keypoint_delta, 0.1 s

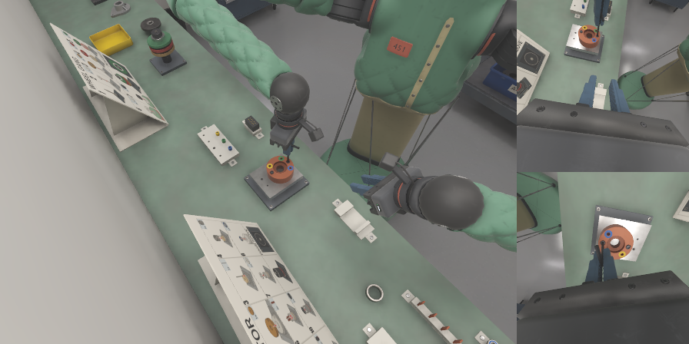R 34 674 484, 0 100 0, -52 0 -85, 4. L 190 601 327, -41 71 57, 81 0 58, 25. Base. Camera 809, -6 85 52, 100 7 0

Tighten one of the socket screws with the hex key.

R500497500497501496502501504 L500500500500500500500500500 B500500500
